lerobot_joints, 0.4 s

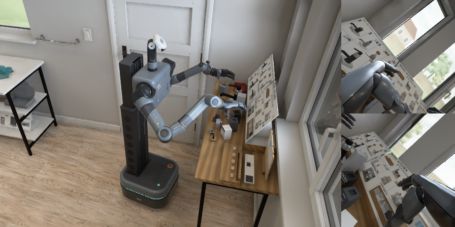R joints 47 35 -34 110 39 -61 15, 650 -7 1097, 40 19 -90, 63 65 42, 96, tips 17 -13 122, 29 106 123, 6 107 125, -18 107 121. L joints -21 26 39 131 101 -42 41, 474 384 1121, 52 -85 8, -84 -53 -11, 96, tips 17 13 122, 29 -106 124, 6 -107 125, -18 -107 121. Torso joints 650. Base. Camera 869 -1564 2240, -32 73 -61, 91 41 2
{"right_j1.pos": 46.8, "right_j2.pos": 35.5, "right_j3.pos": -33.6, "right_j4.pos": 110.3, "right_j5.pos": 38.9, "right_j6.pos": -60.6, "right_j7.pos": 15.3, "right_grip.pos": 100, "right_thumb_x.pos": 16.9, "right_thumb_y.pos": -12.8, "right_thumb_z.pos": 121.9, "right_index_x.pos": 29.1, "right_index_y.pos": 106.0, "right_index_z.pos": 123.5, "right_middle_x.pos": 5.6, "right_middle_y.pos": 107.0, "right_middle_z.pos": 124.6, "right_ring_x.pos": -18.0, "right_ring_y.pos": 106.8, "right_ring_z.pos": 121.1, "left_j1.pos": -20.9, "left_j2.pos": 26.2, "left_j3.pos": 38.5, "left_j4.pos": 131.4, "left_j5.pos": 100.8, "left_j6.pos": -41.8, "left_j7.pos": 41.1, "left_grip.pos": 100, "left_thumb_x.pos": 16.8, "left_thumb_y.pos": 12.6, "left_thumb_z.pos": 122.0, "left_index_x.pos": 29.1, "left_index_y.pos": -105.9, "left_index_z.pos": 123.5, "left_middle_x.pos": 5.6, "left_middle_y.pos": -106.9, "left_middle_z.pos": 124.6, "left_ring_x.pos": -18.0, "left_ring_y.pos": -107.0, "left_ring_z.pos": 121.0, "t1.pos": 649.7, "forward.pos": 0.0, "left.pos": 0.0, "turn_left.pos": 0.0}

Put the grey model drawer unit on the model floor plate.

{"right_j1.pos": 51.7, "right_j2.pos": 36.5, "right_j3.pos": -36.7, "right_j4.pos": 104.6, "right_j5.pos": 59.0, "right_j6.pos": -58.2, "right_j7.pos": 37.8, "right_grip.pos": 100, "right_thumb_x.pos": 16.8, "right_thumb_y.pos": -12.7, "right_thumb_z.pos": 121.9, "right_index_x.pos": 29.1, "right_index_y.pos": 105.9, "right_index_z.pos": 123.5, "right_middle_x.pos": 5.6, "right_middle_y.pos": 107.0, "right_middle_z.pos": 124.6, "right_ring_x.pos": -18.0, "right_ring_y.pos": 106.8, "right_ring_z.pos": 121.1, "left_j1.pos": -20.9, "left_j2.pos": 26.3, "left_j3.pos": 38.6, "left_j4.pos": 131.4, "left_j5.pos": 100.8, "left_j6.pos": -41.8, "left_j7.pos": 41.2, "left_grip.pos": 100, "left_thumb_x.pos": 16.8, "left_thumb_y.pos": 12.6, "left_thumb_z.pos": 122.0, "left_index_x.pos": 29.1, "left_index_y.pos": -105.9, "left_index_z.pos": 123.5, "left_middle_x.pos": 5.6, "left_middle_y.pos": -106.9, "left_middle_z.pos": 124.6, "left_ring_x.pos": -18.0, "left_ring_y.pos": -107.0, "left_ring_z.pos": 121.0, "t1.pos": 649.2, "forward.pos": 0.0, "left.pos": 0.0, "turn_left.pos": 0.0}
